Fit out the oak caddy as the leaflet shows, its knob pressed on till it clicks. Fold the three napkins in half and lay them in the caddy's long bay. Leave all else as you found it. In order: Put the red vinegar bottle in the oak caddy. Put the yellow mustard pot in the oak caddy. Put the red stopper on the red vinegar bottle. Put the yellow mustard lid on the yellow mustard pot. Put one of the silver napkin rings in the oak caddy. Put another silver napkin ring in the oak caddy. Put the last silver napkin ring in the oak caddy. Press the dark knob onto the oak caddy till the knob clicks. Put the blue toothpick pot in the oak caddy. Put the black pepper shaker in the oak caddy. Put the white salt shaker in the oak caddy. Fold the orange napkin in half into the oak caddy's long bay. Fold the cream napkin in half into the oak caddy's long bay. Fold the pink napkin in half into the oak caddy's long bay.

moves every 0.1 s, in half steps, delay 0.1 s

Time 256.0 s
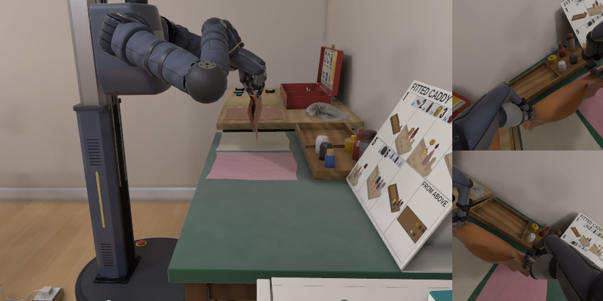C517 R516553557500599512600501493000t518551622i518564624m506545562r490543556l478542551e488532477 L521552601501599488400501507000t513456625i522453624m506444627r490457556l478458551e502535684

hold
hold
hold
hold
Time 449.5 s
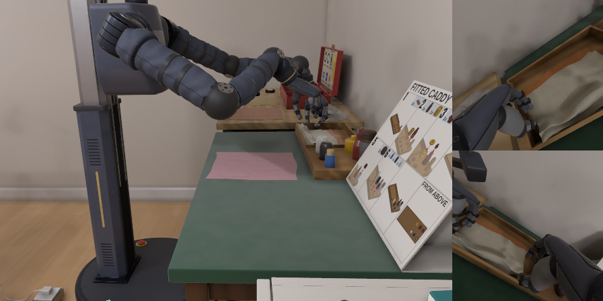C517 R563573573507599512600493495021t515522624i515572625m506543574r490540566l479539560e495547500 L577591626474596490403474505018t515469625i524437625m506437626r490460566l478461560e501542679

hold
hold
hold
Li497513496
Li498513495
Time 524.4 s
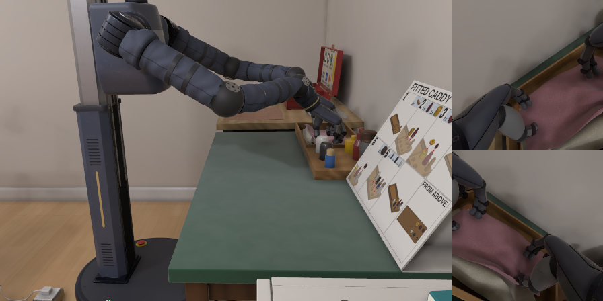C517 R581596575502600509600499495034t515522624i524572625m507572625r490541566l478539559e498548515 L587595617502600491400503505035t515478624i523428625m507428625r490459566l479461559e502544677

Rm500500501
hold
Rt500499500
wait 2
L500502500
R498504501
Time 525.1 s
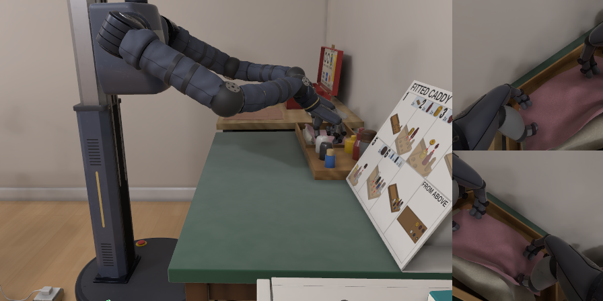C517 R581596575502600509600498495034t515522625i524572625m506571625r490541566l478539559e498548515 L587595617502600491400503505035t515478624i523428625m507428625r490459566l479461559e502544677

R497504500m499500500 L500504500
R496504501 L497504500
R496504501 L496504501
R494504499 L493502500
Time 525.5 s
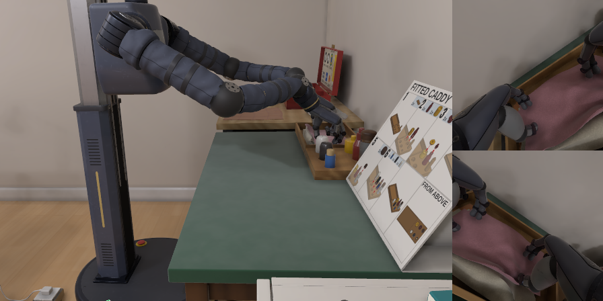C517 R581596576502600509600498495034t515522625i524572625m506571625r490541566l478539559e498548514 L587596617502600491400503505035t515478624i523428625m507428625r490459566l479461559e501544677

L491502502
R496504498m501500501 L491502502
R494504499 L493504500
L493504500
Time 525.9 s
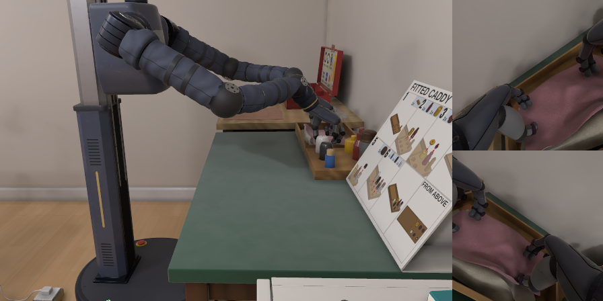C517 R580596576502600509600498495034t515522625i524572625m506572625r490541566l478539559e498549514 L585596617502600491400503505034t515477624i523428625m507428625r490459566l479461559e500544678

R497506500 Lt499502500
R497506500 L496504501m499501500
hold
L498504501t500503500
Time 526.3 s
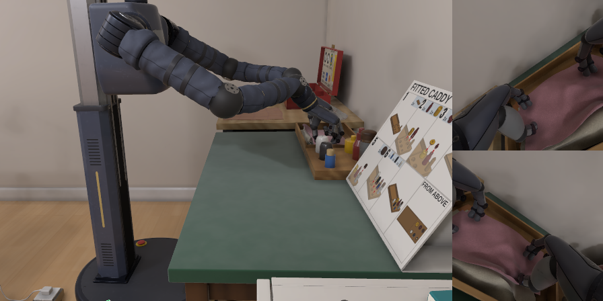C517 R579596576502600509600498495034t515522625i524572625m507572626r490541566l478539559e498549514 L584596617502600491400503505034t515476624i523428625m506428625r490459566l479461559e500544678

Rm500500499 Lt500503501
Lt500503501
hold
Rt500499499 Lt500503501
Rm500500501 Lm501500500
R499500498 L500500500t500504500
R499494498i500499500 L500496500
R500488500t500505500i500497500m500498500r500500499l501500499 L500488500
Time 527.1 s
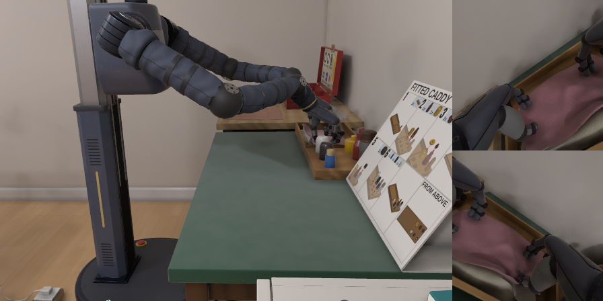C517 R579596576502600509600498495035t515522624i524572625m507572625r490541566l478539559e498549514 L584596617502600491400502505034t515477625i523428625m506429625r490459566l479461559e500544678

R500480500t501511499i499494499m500495498r500500497l501500497 L500478500
R499470498t501514498i499493499m499494498 L497470500t500499500
R496464498t500496501i500503500m500501500r500500502l500500501 L494464499t500497500
R491460502r500500502l500500502 L491460502
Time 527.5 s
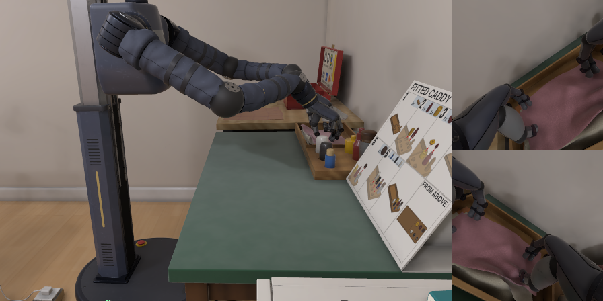C517 R579592575502600509600499495021t516531623i523566625m506568624r490541563l479539557e498548513 L584592617502600491400503505038t515481624i523428625m507429625r490459566l479461559e500543679

R488456501r500500502 L490454503
R487450502r500500501l500500501 L487450502
R486448501 L484448499
R487452500 L486452501
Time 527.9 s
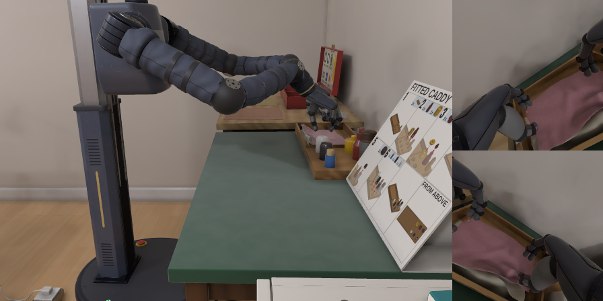C517 R577582576502600509600499495033t515523624i524572625m506571625r490540566l479539559e499545511 L582582618502600491400503505035t515478624i523428625m507429625r490459566l479461559e500540682

R490458500 L488458501
R491464502e508482494 L490464500
R491470502 L493472500
R493476500 L496478501
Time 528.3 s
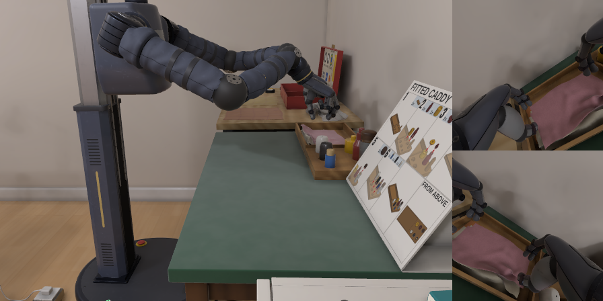C517 R574573576502600509600499495034t515523624i524572625m507571625r490540566l479539560e500542509 L579573618502600491400503505035t515478624i523428625m507429625r490459566l479461559e501537684

R496484501 L494482499
R497490500 L497488500e502488506
R498494501 L498494501
hold
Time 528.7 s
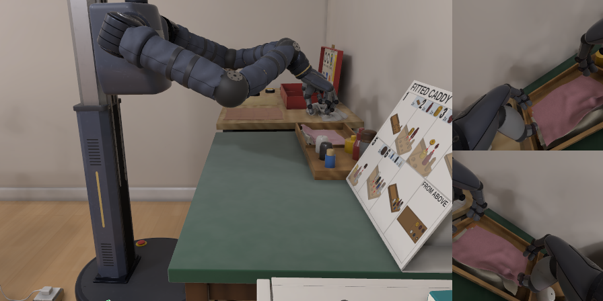C517 R573569576502600509600499495034t515523624i524572625m507571625r490540566l479539560e501541509 L578569618502600491400503505035t515478624i523428625m507429625r490459566l479461559e501535685

hold
hold
R497496500t500491500i500508500m500509500 L499498498t500509500i500492500m500491500
R493490500499500498500t500483500i500516500m500517500 L497494500t500517500i500484500m500483500
R488482501t500476500i500523500m500524500 L493488500t500524500i500477500m500476500
